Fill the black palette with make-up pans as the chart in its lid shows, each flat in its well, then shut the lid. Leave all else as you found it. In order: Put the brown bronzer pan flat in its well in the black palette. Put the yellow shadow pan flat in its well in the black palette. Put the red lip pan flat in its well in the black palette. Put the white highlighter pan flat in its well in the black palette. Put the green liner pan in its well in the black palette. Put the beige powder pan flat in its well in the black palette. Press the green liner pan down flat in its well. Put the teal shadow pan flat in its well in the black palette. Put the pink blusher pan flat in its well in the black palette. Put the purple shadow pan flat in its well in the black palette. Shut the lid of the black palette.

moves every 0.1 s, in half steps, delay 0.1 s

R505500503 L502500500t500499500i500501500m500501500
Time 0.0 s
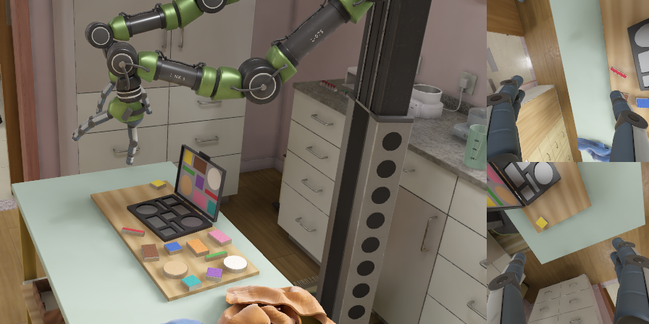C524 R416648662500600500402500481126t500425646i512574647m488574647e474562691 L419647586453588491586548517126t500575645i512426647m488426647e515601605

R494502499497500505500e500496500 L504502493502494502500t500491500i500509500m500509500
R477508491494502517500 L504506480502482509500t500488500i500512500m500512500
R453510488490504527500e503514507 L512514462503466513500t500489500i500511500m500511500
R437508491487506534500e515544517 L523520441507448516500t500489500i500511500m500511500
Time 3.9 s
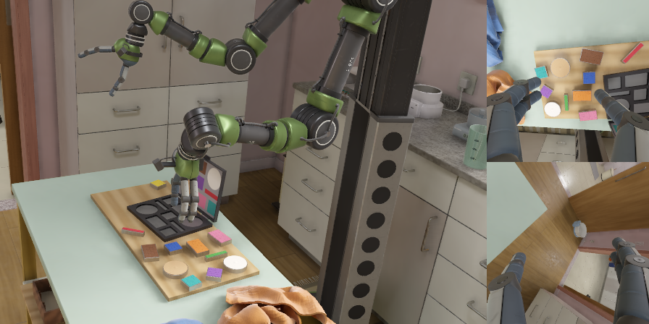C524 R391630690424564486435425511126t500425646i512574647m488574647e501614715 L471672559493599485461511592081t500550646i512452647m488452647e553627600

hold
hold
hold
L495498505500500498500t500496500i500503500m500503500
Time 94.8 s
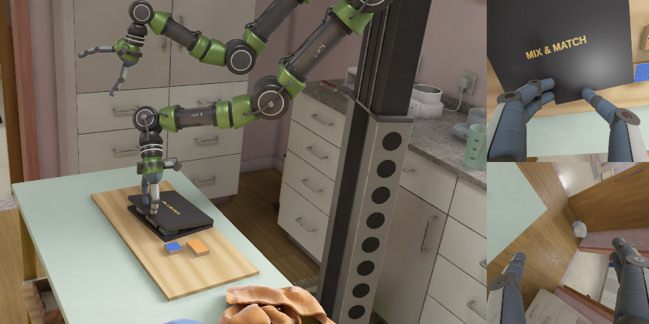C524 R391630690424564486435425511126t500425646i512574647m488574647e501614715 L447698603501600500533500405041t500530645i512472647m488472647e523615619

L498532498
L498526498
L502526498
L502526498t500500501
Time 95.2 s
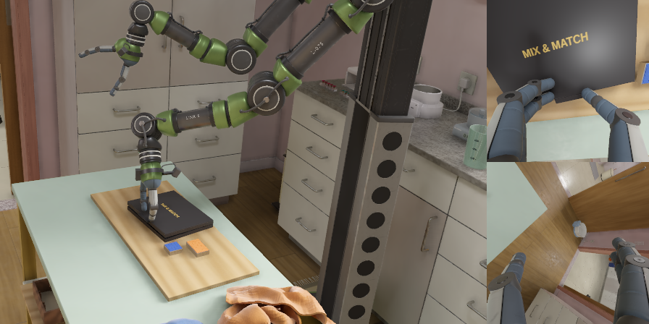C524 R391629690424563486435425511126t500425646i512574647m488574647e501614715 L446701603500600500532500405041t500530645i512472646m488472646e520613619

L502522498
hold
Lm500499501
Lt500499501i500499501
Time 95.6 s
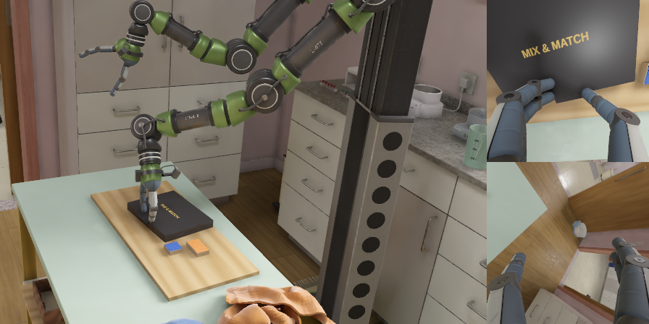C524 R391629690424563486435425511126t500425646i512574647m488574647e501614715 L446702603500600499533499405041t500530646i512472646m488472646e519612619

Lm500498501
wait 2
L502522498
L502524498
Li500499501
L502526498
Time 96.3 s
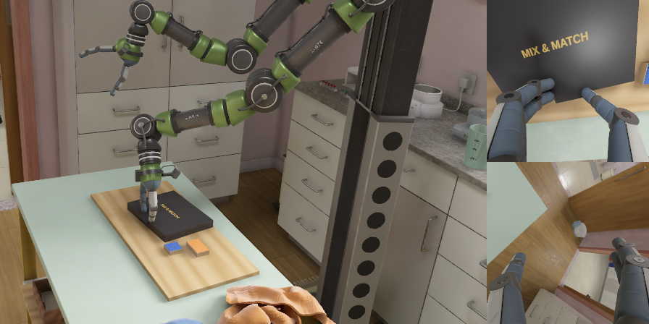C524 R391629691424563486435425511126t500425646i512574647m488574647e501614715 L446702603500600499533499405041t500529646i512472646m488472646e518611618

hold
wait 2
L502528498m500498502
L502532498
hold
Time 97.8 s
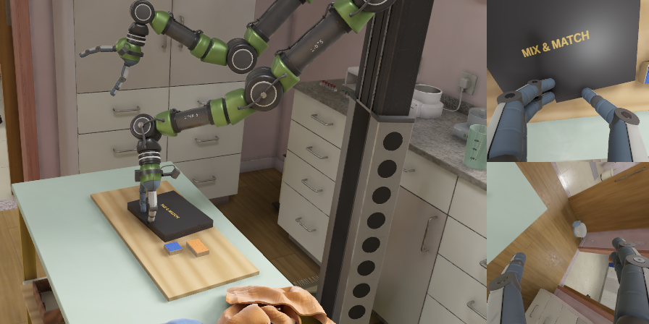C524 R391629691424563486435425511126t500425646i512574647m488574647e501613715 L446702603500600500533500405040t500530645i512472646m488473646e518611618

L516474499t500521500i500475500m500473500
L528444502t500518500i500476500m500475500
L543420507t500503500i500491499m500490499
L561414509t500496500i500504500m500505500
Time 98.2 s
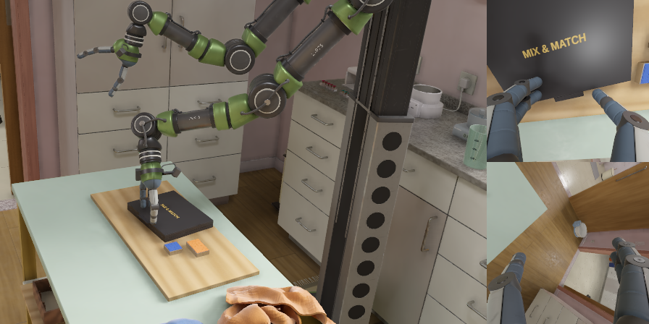C524 R390630690424564486435425511126t500425646i512574647m488574647e501614715 L447697603500600500533500405086t500550646i512448647m488447647e527618618

L573426511i500509500m500510500
L572442509m500509500
L556464506
L535482501
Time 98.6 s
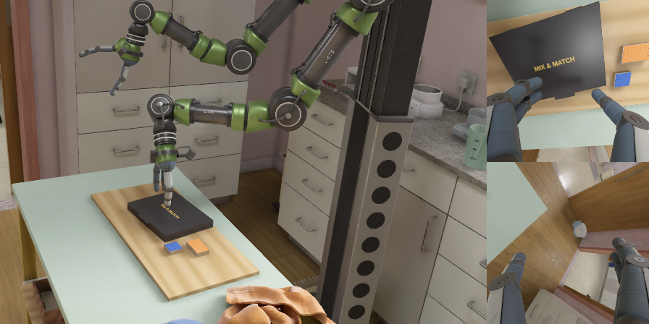C524 R391629690424563486435425511126t500425646i512574647m488574647e501614715 L458685605500600500533500405073t500545646i512455647m488455647e540625619

hold
Lm500501500
hold
hold
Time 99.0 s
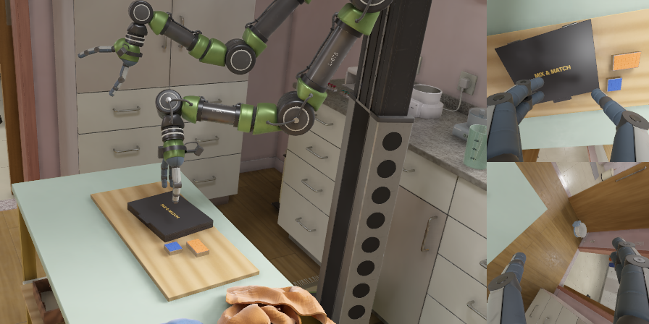C524 R391630690424564486435425511126t500425646i512574647m488574647e501614715 L461683604500600500533500405072t500545646i512456647m488456647e542625619

hold
hold
hold
hold
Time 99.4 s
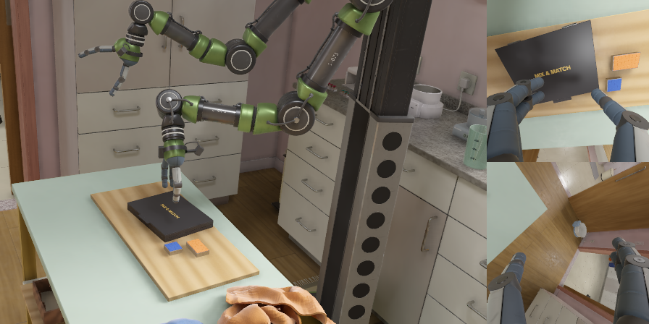C524 R391629690424564486435425511126t500425646i512574647m488574647e501614715 L461683605500600500533500405072t500545646i512456647m488456647e542625619

hold
hold
hold
hold
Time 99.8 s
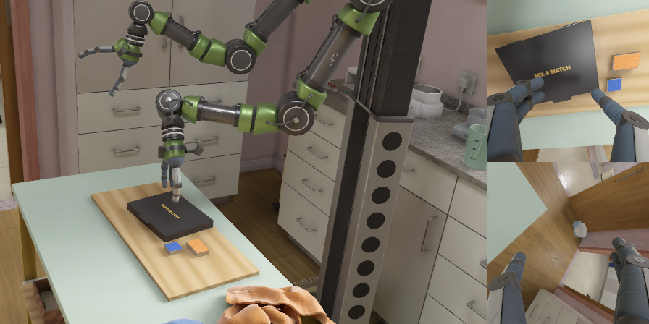C524 R391629690424564486435425511126t500425646i512574647m488574647e501614715 L461683604500600500533500405072t500545646i512456647m488456647e542625619

hold
hold
hold
hold
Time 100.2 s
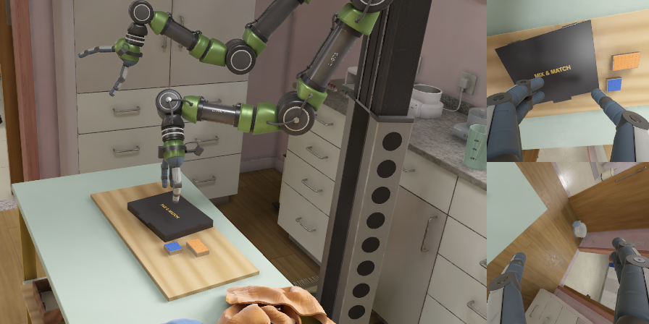C524 R391629690424564486435425511126t500425646i512574647m488574647e501614715 L461683605500600500533500405072t500545646i512456647m488456647e542625619

done
